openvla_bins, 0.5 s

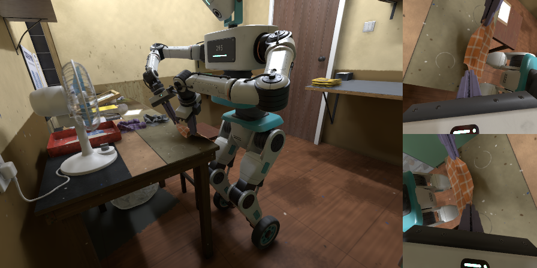R -132 -65 1002, 47 86 18, -88 46 9, 3. L -36 -13 857, 9 66 74, 44 -69 57, 2. Base. Camera 1134, -6 -92 -38

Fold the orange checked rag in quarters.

74 161 107 147 144 152 8 73 160 108 104 109 110 7 128 128 128
